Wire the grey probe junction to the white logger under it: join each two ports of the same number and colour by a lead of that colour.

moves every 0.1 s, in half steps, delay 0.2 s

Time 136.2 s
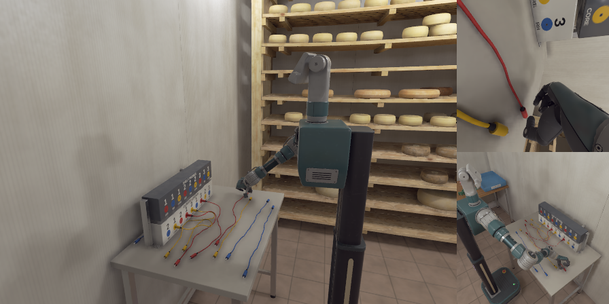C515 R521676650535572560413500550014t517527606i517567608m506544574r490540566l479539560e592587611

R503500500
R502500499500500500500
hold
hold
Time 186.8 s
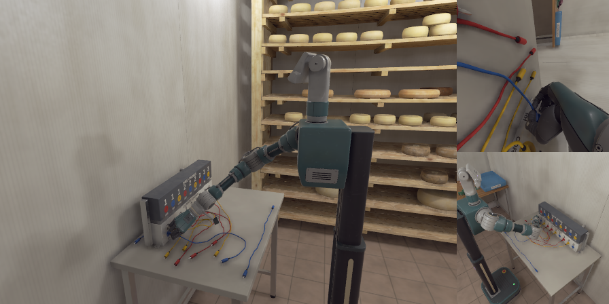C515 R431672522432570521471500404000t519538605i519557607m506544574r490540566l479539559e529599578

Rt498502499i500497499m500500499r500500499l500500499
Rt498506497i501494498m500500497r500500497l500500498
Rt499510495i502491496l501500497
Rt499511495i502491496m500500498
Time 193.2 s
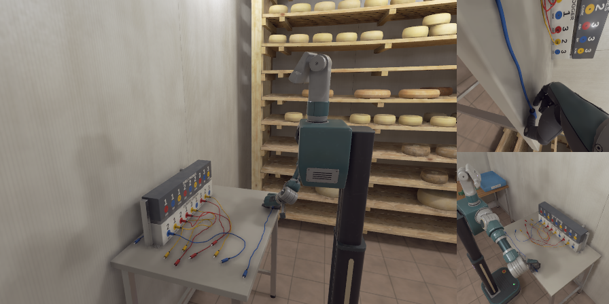C515 R557680602523571566406499533010t517530606i518565608m506543574r490540566l479539559e610587607

R503500498t500502500i500495500
Rt500503500i500495500
Rt500503500i500495500
Rt500502500i500499500
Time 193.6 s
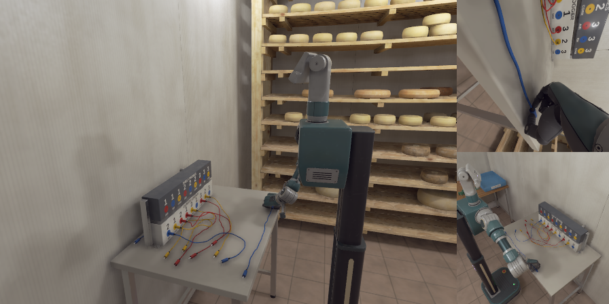C515 R557680602523572566406500533005t517532606i518560608m506543574r490540566l479539559e610587607

Rt501501499i501498499r500500499
Rt501504497i501495497m500500497r500500497l500501498
Rt501506497i501493496l500500497
Rm500500497r500500497
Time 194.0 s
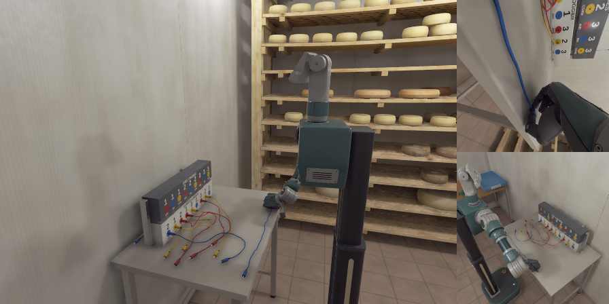C515 R557680601523572566406500533002t517534606i518559608m506543574r490540566l479539559e610587607

Rt500507497i501492496m500500497r500500497l501500498
Rm500500497l501501498
Rm500500497r500500497l501501498
R500500497m500500497l500500498
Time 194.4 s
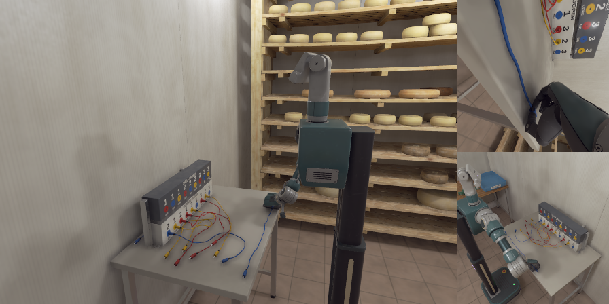C515 R557680601523572566406500533002t518534606i518558607m506544570r491540562l479539556e610587607

R500494493t501507497m500500497r499500497l500500498
R498486487
R489474481500498500500t500506498i501493497m500500497r500501497l500501498
R480464475500494500500t500503499i501495498r500501498
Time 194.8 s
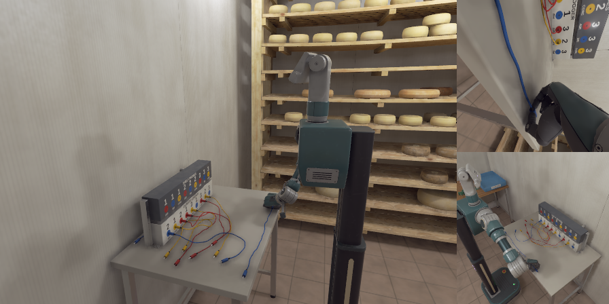C515 R557680601523572566406500533002t518534606i518558608m506544566r490540559l479540554e610587607

R465458476500484500500t500502499i501496498m500501499l500501499
R451456481500474500500r499502500l500501500
R439458485500468500500m500501501
R432462488500464500500r500501501l500500501
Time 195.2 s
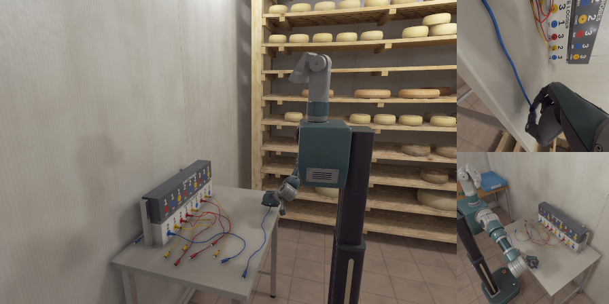C515 R553673597520572567404501528002t518534606i518558608m506544564r490541557l479541552e609585608

R427472489500460500500
R424484491500460500500t500503498
R424494491500460500500t500504498i501495498r500500499
R422500492500462500500t500505498i501494497m500500499l500501499
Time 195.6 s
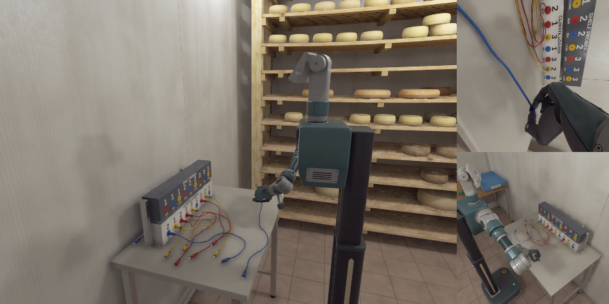C515 R538666595502572570400501502002t518534606i519558608m506545565r490542558l478541552e606580611

R421500491498462501500t500506497r500501498
R421502491498460501500i501493496
R421502491498460501500t501507497i501492496m500500499
R422502492498460501500
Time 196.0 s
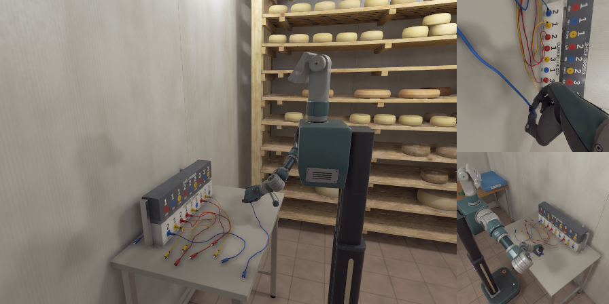C515 R521665593483572568403501475002t517534606i519557608m506545564r490542557l478542552e603580611

R422500492498460501500t501507496
R422500492500462500500
R424502491500462500500
R422500492500460500500
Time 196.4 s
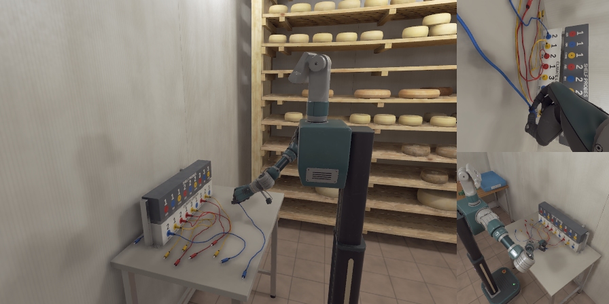C515 R503666591464572559415500448002t518534606i518557608m506545563r490543556l478542551e599582611

R424500491498460501500
R422500492498462501500
R425504493497462500500
R426506497498462501500
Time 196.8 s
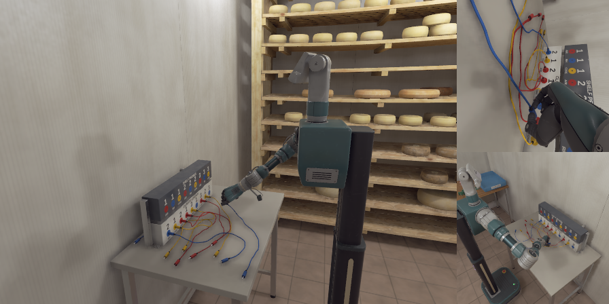C515 R486666589449572547433501426002t518534606i518557608m506545563r490543556l478542551e590585612

R432512505498464501500
R439518512500466500500t500506497i501493496l500500499
R446516515500474500500t500504498i501496497
R455514513500484500500t500503499i501496498l501500500
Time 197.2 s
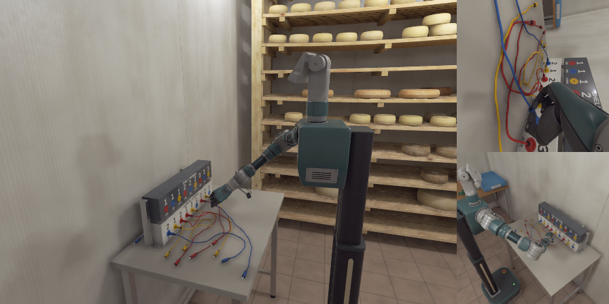C515 R470669588438572531455500410002t518534606i518557608m506545563r490543556l478542551e573581612

R469508508m500500501r500500501
R481504504r500499501l501499501
R493502500m500500502l500499501
hold
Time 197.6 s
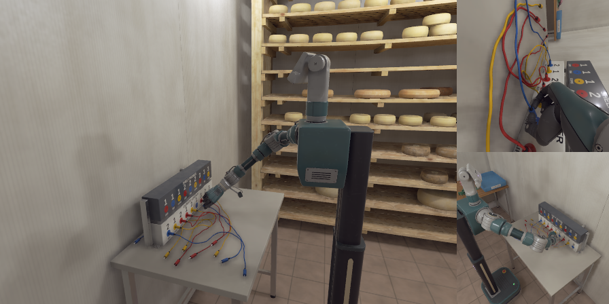C515 R460672591434572522468500405002t518534606i519557608m506545563r490543556l478542551e560581609

R500498497
R500498497
hold
hold
hold
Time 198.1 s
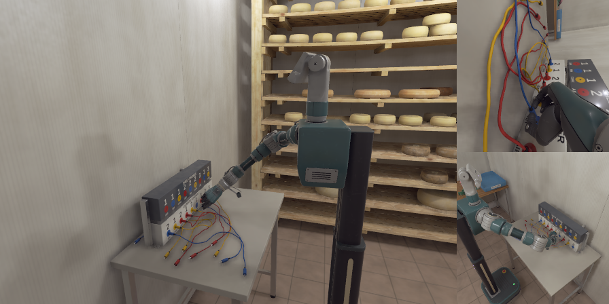C515 R459672591434572523467500405002t518534607i519557608m506545565r490542557l478541552e559582608

hold
hold
R503498498
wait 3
R496498498498496494500
R490496500496494488500
R484494502497496490500
R485496503497498492500
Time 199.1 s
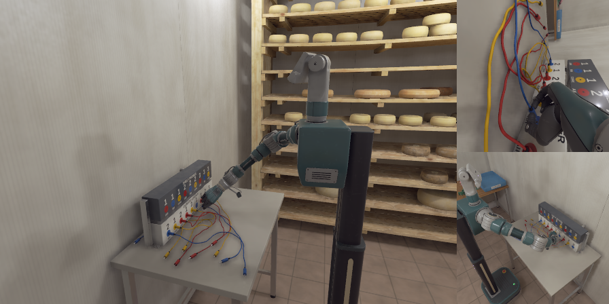C515 R459672591435573522468500405002t518534607i519557608m506545565r490542557l478541552e558581608

R490498503
R491496501
R496498501
R494498499
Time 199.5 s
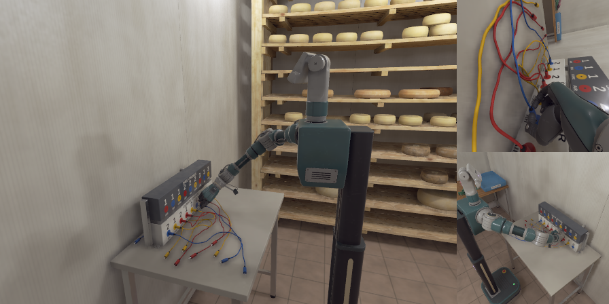C515 R455672592439577519471500404002t518534607i519557608m506545565r490542557l478541552e552579607

R494498499
R494498499
R497498500
hold
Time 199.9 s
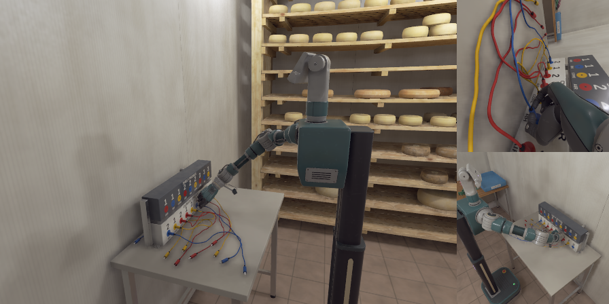C515 R454672593439577519471500404002t518534607i519557608m506545565r490542557l478541552e551579606

hold
Rt500505497i500495497r500500501l501500501
R499496498t501509495i502491495m500499501
R497496500t502515491i503486491
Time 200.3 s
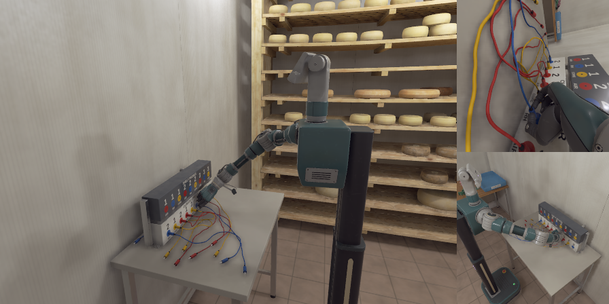C515 R453672593439577519470500404002t518534607i519557608m506545565r490542557l478541552e550579606

R497496500m500500499r499500499l500500499
R497496500t501516491i502485490m500501498r499501498l500501499
R494496502
R492496503t502519489i503482488m500501498
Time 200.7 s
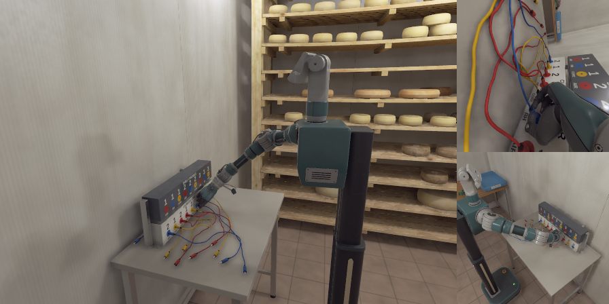C515 R453672593439577519471500404002t518534606i519557608m506544565r490542558l478541552e550579606

R491498501t502522486i503480485m500500499l500500499
R491498501t503525484i504477483
R491496501t504528481i505475480
R491496501t504530477i506473477
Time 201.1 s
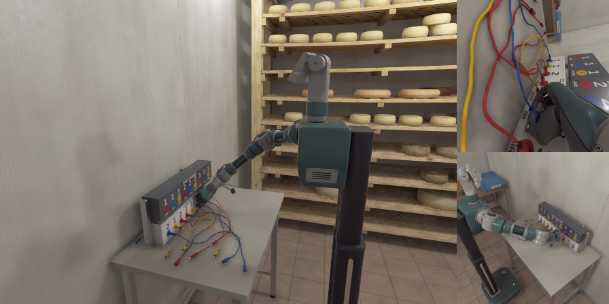C515 R452672594439577519471500404002t518534606i519557608m506545563r489543556l478542551e549579605

Rt505531475i507472475
Rt504531475
hold
hold
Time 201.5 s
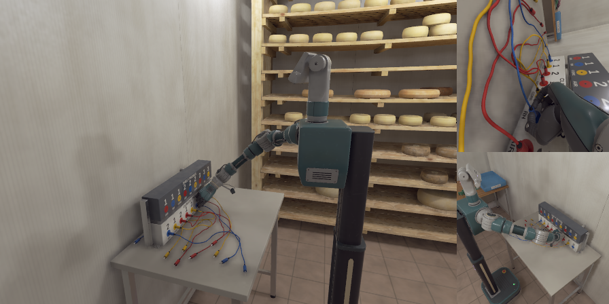C515 R452672594439577518471500404002t519535607i519558608m506545563r489543556l478542551e548579605

hold
R491496501
hold
R490496503
hold
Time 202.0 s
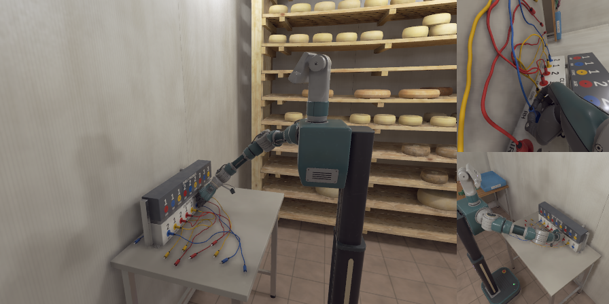C515 R451672594439577518471500404001t519535607i518558608m506545563r489543556l478542551e548580604

R491496501
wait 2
R488496504
R485496503
R484496505
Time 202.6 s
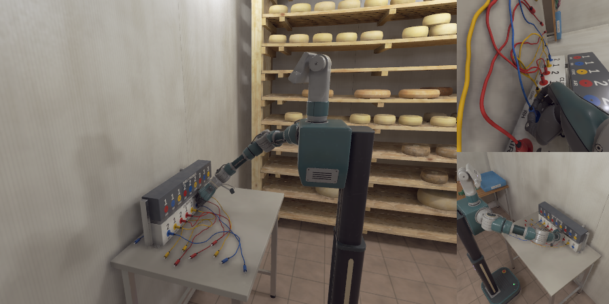C515 R451672594439577518471500404001t519535607i518558608m506545563r489543556l478542551e547580604

hold
R493496500
R500498497t502525482i505477483
R502498496t501509495i502491495
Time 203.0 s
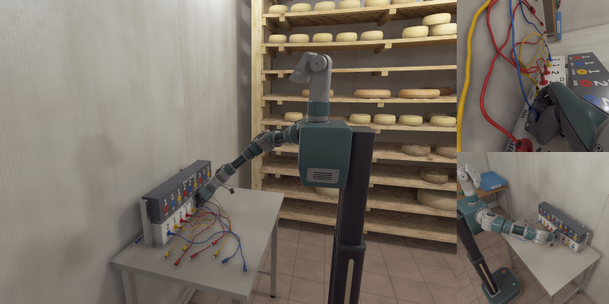C515 R451672594439577518471500404001t519535607i519558608m506545563r489543556l478542551e547580604

Rt500499500i500501500
Rt500499500
Rt500498500i499503500
Rt500498500i499503500
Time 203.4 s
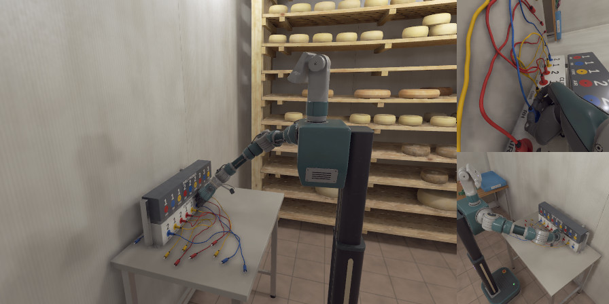C515 R451672594439577519471500404002t519534607i519558608m506545563r489543556l478542550e548580604

Rt500496500i500504500m500500502r500499501l500499501
Rt499497499i500503500m500499505r500500503l500499504
Rt499499499m500498507r500498506l501498508
Rt499501499m500499507r500499504l501498508
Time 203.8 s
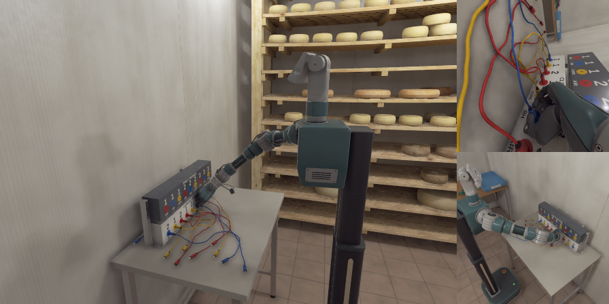C515 R451671594439577519471500404008t519530607i518562608m506545564r490542557l478541551e548580604

Rt499498500i499503500m500500506r501497504
R502492496t499497500i499504500r500498503l500500506
R508486494r500499503l500501506
R519478491m500500501
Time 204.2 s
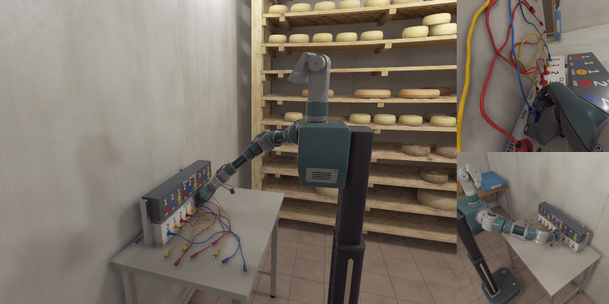C515 R451671594439577519471500404010t518529606i518564608m506543572r490540563l479538559e548580605

R532472486r500501501
R549468482l500500499
R564468476t500497500i500502500r500500501
R576466472t499492500i499508499l500500497
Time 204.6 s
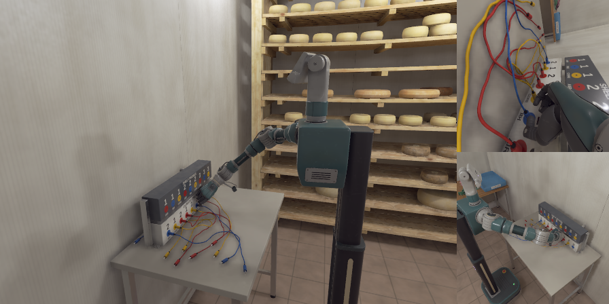C515 R455667592439577519470500404013t518527606i517567608m506543574r490540566l479539564e552576608

R582462470t498487503i498513502
R580454471t497485511i498516511
R573450471t498485515i499514517l501500499
R555458477t502483514i500516514
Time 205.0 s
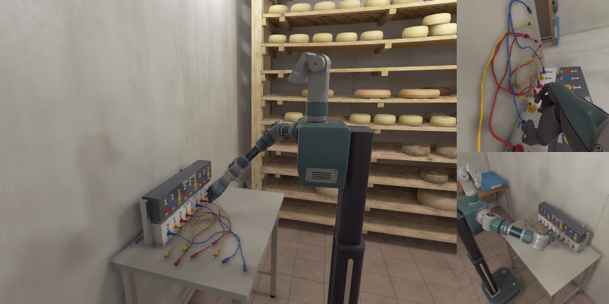C515 R471659587439577519470500405028t516517608i516577609m506543574r490540566l478539561e565568614

R535472484t503481507i500514506
R517486493t501484501i500515499
R506494495t498490499
hold
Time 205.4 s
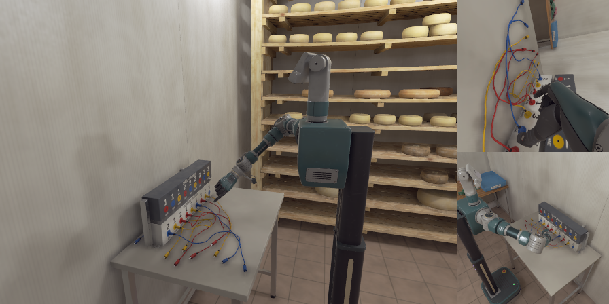C515 R481652584439577519470500404057t517498624i515596626m506543574r490540566l479539560e576561617

hold
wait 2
R499496496
R496494491497498500500
R493492483494498499500
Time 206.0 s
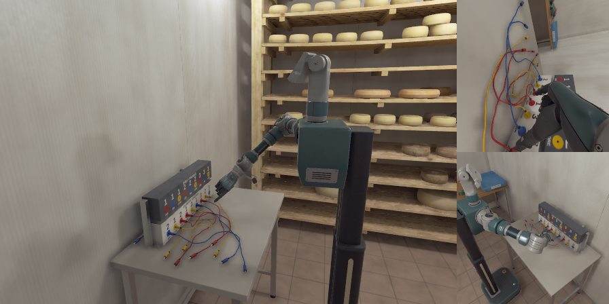C515 R481652584439577519471500404072t515488623i515605623m506543574r490540566l479539560e577560617

R491490477493498500500e499514498
R490486473490498500500
R491486467487496499500
R486482463486496501500e493516498
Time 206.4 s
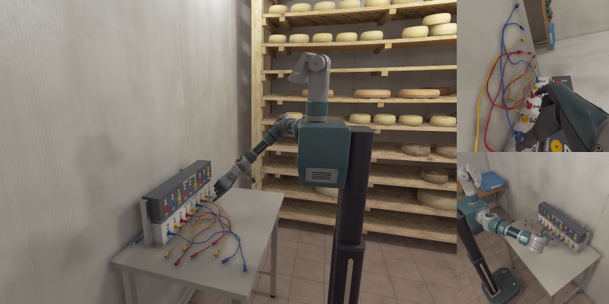C515 R480650580439578515472496404072t515488623i515605623m506543574r490540566l479539560e576561617

R484480457484496499500e496518498
R486478453482496499500e495524496
R486476451482494499500e495524496
R486474451480494497500e492522496
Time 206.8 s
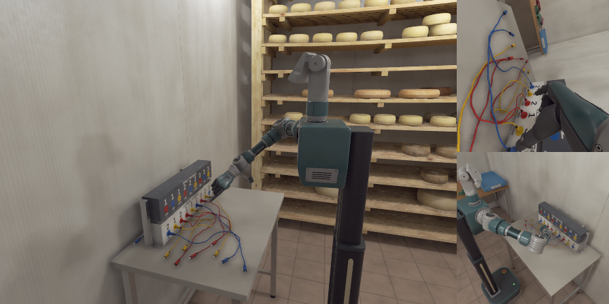C515 R477647573439579506474487404072t515488623i515605623m506543574r490540566l479539560e574564616

R487470448478494497500e494528495
R488468447476494495500e495532494
R491468447475494493500e495530494
R493466450477494492500e497532492
